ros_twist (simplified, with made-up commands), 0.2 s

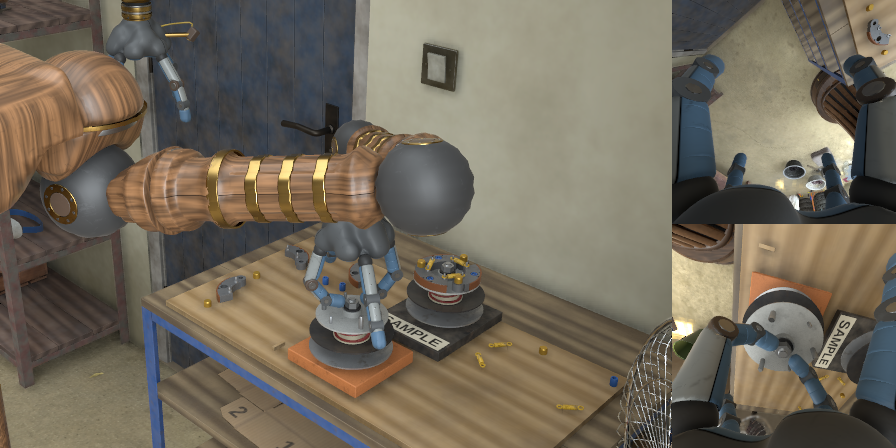R 467 -427 128, 0 0 -100, 72 -70 0, 26, tips 0 -23 163, 144 0 159, 1 23 163, -142 0 161. L 665 187 312, 0 0 -100, 0 -100 0, 195, tips 0 110 179, 110 0 179, 0 -110 179, -110 0 179. Camera -689 -1043 900, 79 44 -43, 50 -87 2

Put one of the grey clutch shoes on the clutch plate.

right_twist: {linear: {x: 0.000, y: 0.000, z: 0.000}, angular: {x: 0.00, y: 0.00, z: 0.00}}
right_gripper: {position: 0.026}
right_thumb: {thumb_x: 0.000, thumb_y: 0.000, thumb_z: 0.000}
right_index: {index_x: 0.000, index_y: 0.000, index_z: 0.000}
right_middle: {middle_x: 0.000, middle_y: 0.000, middle_z: 0.000}
right_ring: {ring_x: -0.004, ring_y: 0.000, ring_z: -0.005}
left_twist: {linear: {x: 0.000, y: 0.000, z: 0.000}, angular: {x: 0.00, y: 0.00, z: 0.00}}
left_gripper: {position: 0.195}
left_thumb: {thumb_x: 0.000, thumb_y: 0.000, thumb_z: 0.000}
left_index: {index_x: 0.000, index_y: 0.000, index_z: 0.000}
left_middle: {middle_x: 0.000, middle_y: 0.000, middle_z: 0.000}
left_ring: {ring_x: 0.000, ring_y: 0.000, ring_z: 0.000}
